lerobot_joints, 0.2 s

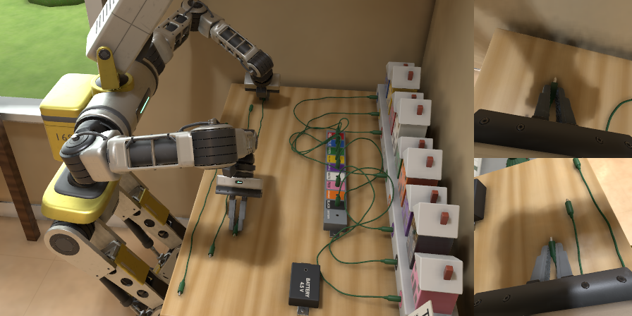R joints 107 9 -124 106 -80 96 0, 358 -148 16, -1 -65 -76, -100 1 0, 11. L joints 113 77 -128 116 -118 94 -51, 363 469 16, 1 53 -85, 100 -1 0, 11. Torso joints 301. Base. Camera 509 -1078 951, -12 78 -61, 99 14 -2
{"right_j1.pos": 107.4, "right_j2.pos": 9.2, "right_j3.pos": -124.1, "right_j4.pos": 106.5, "right_j5.pos": -80.1, "right_j6.pos": 96.5, "right_j7.pos": -0.3, "right_grip.pos": 10, "left_j1.pos": 112.9, "left_j2.pos": 77.3, "left_j3.pos": -128.3, "left_j4.pos": 115.7, "left_j5.pos": -117.9, "left_j6.pos": 93.5, "left_j7.pos": -50.8, "left_grip.pos": 10, "t1.pos": 301.4, "forward.pos": 0.0, "left.pos": 0.0, "turn_left.pos": 0.0}

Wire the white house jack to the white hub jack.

{"right_j1.pos": 109.2, "right_j2.pos": 10.4, "right_j3.pos": -122.3, "right_j4.pos": 107.4, "right_j5.pos": -78.8, "right_j6.pos": 96.8, "right_j7.pos": 0.3, "right_grip.pos": 0, "left_j1.pos": 114.7, "left_j2.pos": 77.8, "left_j3.pos": -126.9, "left_j4.pos": 117.1, "left_j5.pos": -117.0, "left_j6.pos": 95.8, "left_j7.pos": -52.7, "left_grip.pos": 0, "t1.pos": 301.5, "forward.pos": 0.3, "left.pos": 0.0, "turn_left.pos": 0.0}
